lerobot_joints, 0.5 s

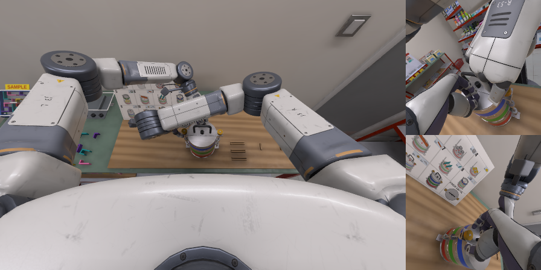R joints 74 -8 -101 98 47 -115 112, 397 84 202, -7 -27 -96, 97 -25 0, 25, tips 14 20 124, 16 75 125, 7 44 68, -10 40 60, -22 39 55. L joints 83 19 -111 75 140 -72 -95, 443 17 184, -21 -2 -98, 69 70 -16, 0, tips 16 -46 121, 23 -54 124, 5 -51 121, -10 -43 56, -22 -41 51. Torso joints 878. Base. Head 0 63. Camera 108 0 720, 46 0 -89, 0 -100 0
{"right_j1.pos": 73.6, "right_j2.pos": -7.6, "right_j3.pos": -100.6, "right_j4.pos": 98.0, "right_j5.pos": 47.2, "right_j6.pos": -115.2, "right_j7.pos": 112.3, "right_grip.pos": 26, "right_thumb_x.pos": 13.7, "right_thumb_y.pos": 20.0, "right_thumb_z.pos": 124.0, "right_index_x.pos": 15.5, "right_index_y.pos": 75.4, "right_index_z.pos": 125.0, "right_middle_x.pos": 6.8, "right_middle_y.pos": 44.2, "right_middle_z.pos": 67.7, "right_ring_x.pos": -9.8, "right_ring_y.pos": 40.5, "right_ring_z.pos": 60.5, "right_little_x.pos": -21.7, "right_little_y.pos": 39.5, "right_little_z.pos": 54.8, "left_j1.pos": 83.1, "left_j2.pos": 19.0, "left_j3.pos": -110.5, "left_j4.pos": 74.5, "left_j5.pos": 140.0, "left_j6.pos": -71.8, "left_j7.pos": -94.7, "left_grip.pos": 0, "left_thumb_x.pos": 16.1, "left_thumb_y.pos": -46.3, "left_thumb_z.pos": 120.7, "left_index_x.pos": 23.1, "left_index_y.pos": -53.8, "left_index_z.pos": 124.0, "left_middle_x.pos": 5.5, "left_middle_y.pos": -51.2, "left_middle_z.pos": 121.0, "left_ring_x.pos": -9.9, "left_ring_y.pos": -42.8, "left_ring_z.pos": 55.9, "left_little_x.pos": -21.6, "left_little_y.pos": -41.5, "left_little_z.pos": 50.7, "t1.pos": 878.3, "forward.pos": 0.0, "left.pos": 0.0, "turn_left.pos": 0.0, "pan.pos": 0.0, "tilt.pos": 63.1}

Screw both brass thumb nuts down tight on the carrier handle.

{"right_j1.pos": 84.2, "right_j2.pos": 0.4, "right_j3.pos": -97.5, "right_j4.pos": 114.7, "right_j5.pos": 55.3, "right_j6.pos": -110.8, "right_j7.pos": 109.1, "right_grip.pos": 23, "right_thumb_x.pos": 14.8, "right_thumb_y.pos": 20.1, "right_thumb_z.pos": 124.4, "right_index_x.pos": 14.7, "right_index_y.pos": 72.0, "right_index_z.pos": 125.2, "right_middle_x.pos": 6.1, "right_middle_y.pos": 43.7, "right_middle_z.pos": 74.3, "right_ring_x.pos": -9.8, "right_ring_y.pos": 40.5, "right_ring_z.pos": 64.6, "right_little_x.pos": -21.2, "right_little_y.pos": 39.5, "right_little_z.pos": 57.8, "left_j1.pos": 81.7, "left_j2.pos": 18.2, "left_j3.pos": -111.4, "left_j4.pos": 72.6, "left_j5.pos": 139.2, "left_j6.pos": -71.9, "left_j7.pos": -95.8, "left_grip.pos": 0, "left_thumb_x.pos": 16.1, "left_thumb_y.pos": -43.2, "left_thumb_z.pos": 121.8, "left_index_x.pos": 22.3, "left_index_y.pos": -52.3, "left_index_z.pos": 123.9, "left_middle_x.pos": 6.4, "left_middle_y.pos": -53.4, "left_middle_z.pos": 124.1, "left_ring_x.pos": -10.0, "left_ring_y.pos": -43.0, "left_ring_z.pos": 55.7, "left_little_x.pos": -21.1, "left_little_y.pos": -41.5, "left_little_z.pos": 50.6, "t1.pos": 876.5, "forward.pos": 0.0, "left.pos": -0.1, "turn_left.pos": 0.0, "pan.pos": 0.1, "tilt.pos": 63.0}
